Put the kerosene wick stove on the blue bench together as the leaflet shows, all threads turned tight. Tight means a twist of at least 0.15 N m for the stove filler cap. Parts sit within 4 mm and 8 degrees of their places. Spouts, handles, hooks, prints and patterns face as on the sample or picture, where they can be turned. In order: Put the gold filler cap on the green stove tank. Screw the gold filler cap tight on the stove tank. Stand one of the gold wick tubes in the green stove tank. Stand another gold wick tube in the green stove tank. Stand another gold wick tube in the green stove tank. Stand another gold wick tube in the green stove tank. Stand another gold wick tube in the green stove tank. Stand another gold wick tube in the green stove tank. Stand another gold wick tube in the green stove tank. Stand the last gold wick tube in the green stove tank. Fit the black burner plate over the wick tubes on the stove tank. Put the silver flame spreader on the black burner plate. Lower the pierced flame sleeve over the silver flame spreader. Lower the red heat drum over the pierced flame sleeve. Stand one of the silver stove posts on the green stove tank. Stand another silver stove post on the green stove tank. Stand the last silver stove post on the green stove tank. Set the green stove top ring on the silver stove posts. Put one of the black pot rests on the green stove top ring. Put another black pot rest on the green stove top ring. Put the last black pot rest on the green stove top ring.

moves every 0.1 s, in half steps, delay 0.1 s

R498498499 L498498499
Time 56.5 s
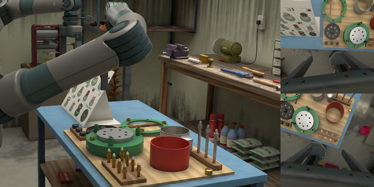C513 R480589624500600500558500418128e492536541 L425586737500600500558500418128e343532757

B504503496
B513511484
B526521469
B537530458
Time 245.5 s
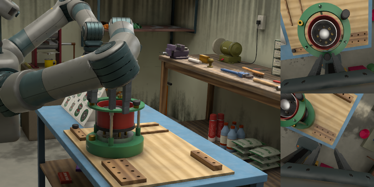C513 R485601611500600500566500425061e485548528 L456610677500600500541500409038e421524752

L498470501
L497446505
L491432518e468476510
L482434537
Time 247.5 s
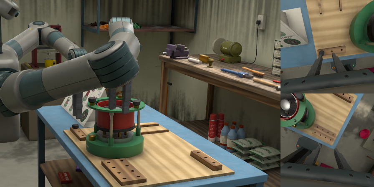C513 R485601612500600500566500425061e485548528 L432647738500600500541500409042e374560798

L485536531
hold
hold
hold
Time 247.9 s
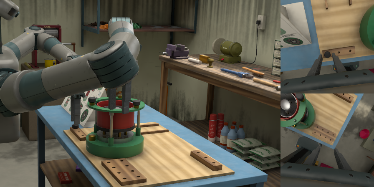C513 R485601612500600500566500425061e485548528 L430651742500600500541500409042e370564799

hold
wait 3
L501498498
hold
hold
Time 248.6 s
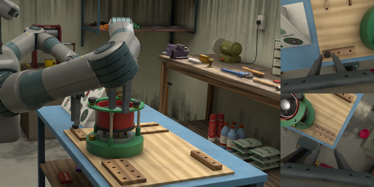C513 R485601612500600500566500425061e485548528 L430651742500600500541500409042e371564799

hold
L498512499
L496522499
L496530499
L496528499
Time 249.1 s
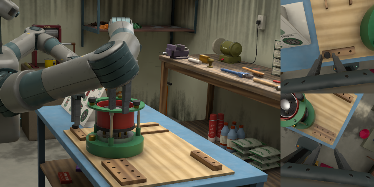C513 R485601612500600500566500425061e485548528 L430654742500600500541500409042e371565799

L498520499
L499512498500500500477
hold
L498498499
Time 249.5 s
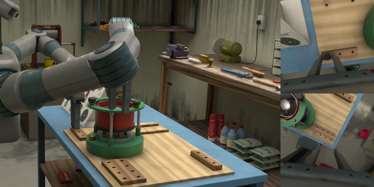C513 R485601612500600500566500425061e485548528 L430657742500600500541500409029e372567799

hold
L498496499
L500494500
L501490498
L501470498
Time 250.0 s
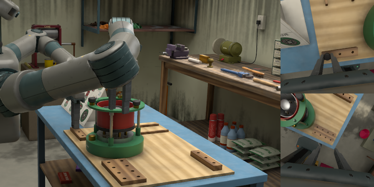C513 R485601612500600500566500425061e485548528 L430657742500600500541500409028e372567800

L503446497e497468495
L513414489e505448489
L530394481e521436483
L548384469e542432474
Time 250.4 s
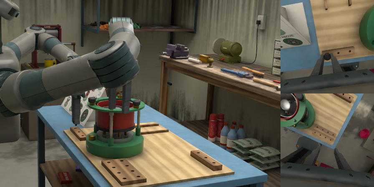C513 R485601612500600500566500425061e485548528 L432647741500600500541500409028e372560798

L560386462e556430467
L570390456e567430460
L574396454e572432455
L579402451e575438452
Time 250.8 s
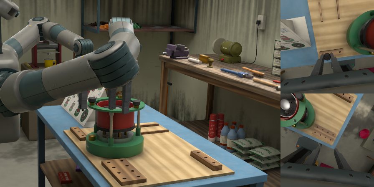C513 R485601612500600500566500425061e485548528 L444626734500600500541500409028e383548792

L584408448e578442446
L589414445e582448441
L592418442e583452435
L596426441e587458430
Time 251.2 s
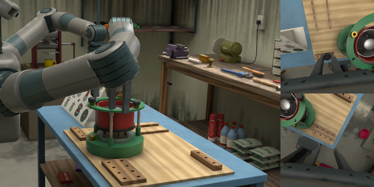C513 R485601611500600500566500425061e485548528 L457613726499600500541501409028e396538782

L599434439e588464426
L596452441e586476428
L590472443e580488432
L567504460e562504452
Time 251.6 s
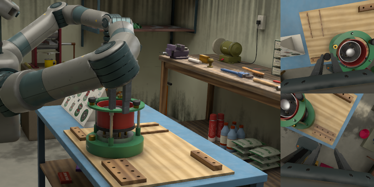C513 R485601611500600500566500425061e485548528 L474602716499600500541501409028e411533769

L540524475
L517528490
hold
hold
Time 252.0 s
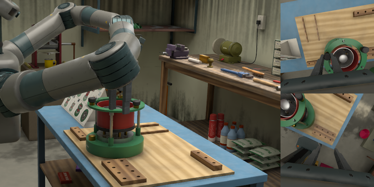C513 R485601611500600500566500425061e484548528 L481606712500600500541501409028e416534766

hold
hold
hold
hold
L495498503
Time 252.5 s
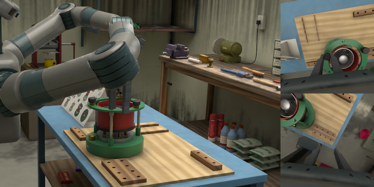C513 R485601611500600500566500425061e484548528 L481606712500600500541500409028e416534766

hold
L495498503
hold
hold
L496500501
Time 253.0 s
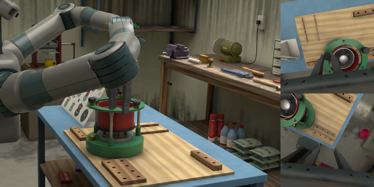C513 R485601611500600500566500425061e484548528 L481606712500600500541500409028e416534766

L496504501
L496508501
L498510501
L498510501
L498510501
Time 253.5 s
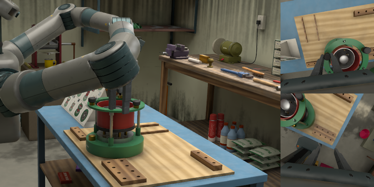C513 R485601611500600500566500425061e484548528 L481607712500600500541500409028e416535767

L498510501
L498508501
L498506501
hold
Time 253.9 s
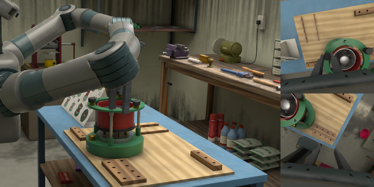C513 R485601611500600500566500425061e484548528 L481609712500600500541500409028e416536767

hold
L496500499500500500511
L496498499
hold
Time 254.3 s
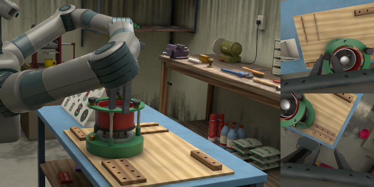C513 R485601611500600500566500425061e484548528 L481610712500600500541500409039e417536767

L498490501
L498470501
L497448505
L489430518e477472500
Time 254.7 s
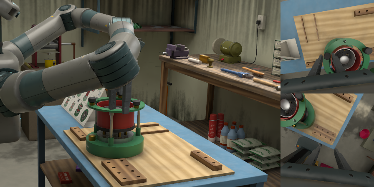C513 R485601611500600500566500425061e484548528 L481606712500600500541500409039e416535767

L480424538e464472511
L465430569e444480533
L454444595e431496550
L447462612e422508560
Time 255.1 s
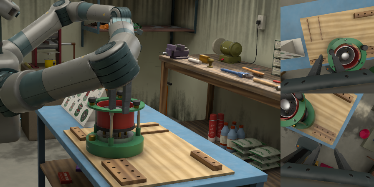C513 R485601611500600500566500425061e485548528 L477594721500600500541500409039e407531771

L446476616500500500521e422516560
L453486599e433518548
L463492577e449516536
L476496545
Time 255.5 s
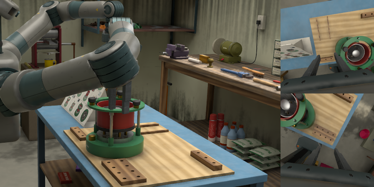C513 R485601612500600500566500425061e484548528 L469591739500600500541499409060e395533780

hold
hold
hold
hold
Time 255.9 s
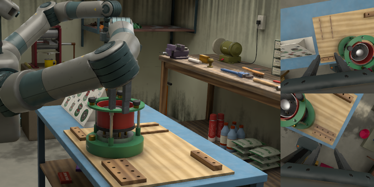C513 R485601611500600500566500425061e484548528 L468591742500600500541500409060e393534781

hold
hold
hold
hold
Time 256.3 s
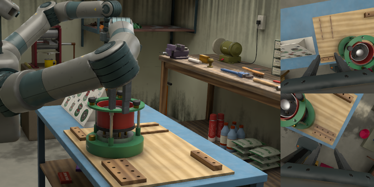C513 R485601611500600500566500425061e485548528 L468591742500600500541500409060e393534781

hold
hold
hold
hold
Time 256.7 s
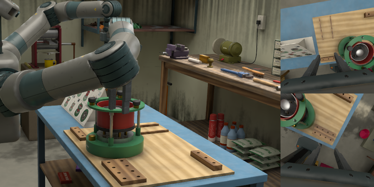C513 R485601611500600500566500425061e485548528 L468591742500600500541500409060e393534781

done
